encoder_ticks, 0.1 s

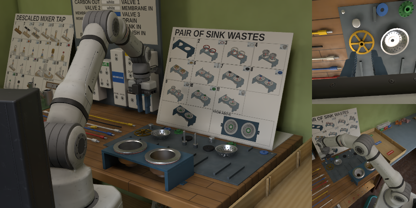R joints 1 45 74 0 60 23, 713 -11 101, 1 0 -100, -40 -92 0, 28. Torso joints 512. Camera -828 -525 618, 92 27 -29, 27 -96 -5
2059,2562,2893,2047,2733,2305,28,512

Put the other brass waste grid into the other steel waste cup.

2056,2577,2904,2047,2707,2307,28,512
